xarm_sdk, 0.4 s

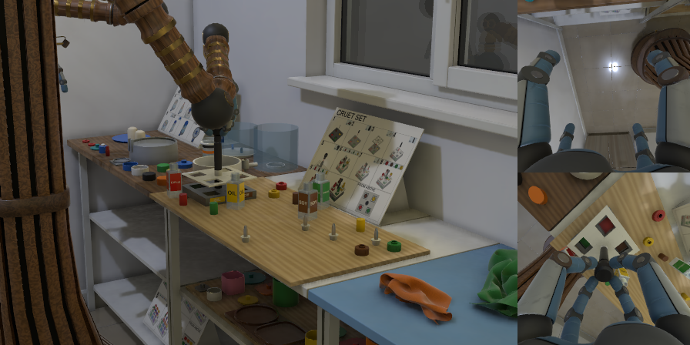R 501 40 225, 0 0 -100, 15 -99 0, 38, tips 0 -30 177, 29 -1 178, 1 28 178, -28 0 178. L 111 655 309, 0 0 -100, 66 -75 0, 195, tips 0 110 179, 110 0 179, 0 -110 179, -110 0 179. Base. Camera -548 -2062 698, 48 84 -25, 87 -49 0
right.set_servo_cartesian([501.4, 40.3, 224.6, 179.8, -0.1, 8.6])
right.set_gripper_position(166)
right.move_thumb(0.0, -29.8, 177.5)
right.move_index(28.6, -0.7, 178.2)
right.move_middle(0.9, 27.9, 178.3)
right.move_ring(-28.2, -0.3, 177.6)
left.set_servo_cartesian([110.7, 655.0, 309.3, -179.8, -0.1, 41.2])
left.set_gripper_position(850)
left.move_thumb(0.0, 109.7, 178.9)
left.move_index(109.7, 0.0, 178.9)
left.move_middle(0.0, -109.8, 178.8)
left.move_ring(-109.8, 0.0, 178.8)
base.move(0.0, 0.0, 0.0)

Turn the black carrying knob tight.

right.set_servo_cartesian([502.0, 40.9, 223.4, 179.8, 0.1, 36.9])
right.set_gripper_position(187)
right.move_thumb(0.0, -31.0, 177.8)
right.move_index(31.4, 0.3, 178.3)
right.move_middle(-0.1, 31.2, 178.4)
right.move_ring(-32.0, -0.3, 177.8)
left.set_servo_cartesian([110.8, 654.9, 309.4, -179.8, -0.1, 41.2])
base.move(0.1, -0.2, 0.0)
